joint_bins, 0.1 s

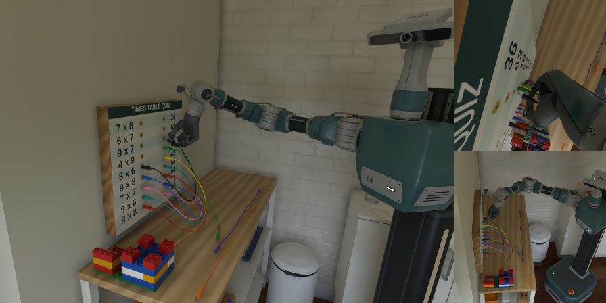R joints 89 63 -70 83 -107 92 -21, 633 -400 281, 72 27 -63, -40 -58 -71, 0, tips 17 35 106, 19 56 108, 7 45 66, -10 42 59, -21 41 53. Torso joints 589. Base. Camera 667 543 511, -24 -93 -26, -97 24 5

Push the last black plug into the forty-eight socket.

128 127 128 126 128 128 127 0 128 128 128 128 128 128 128 128 128 128 128 128 128 128 128 128 128 128 128
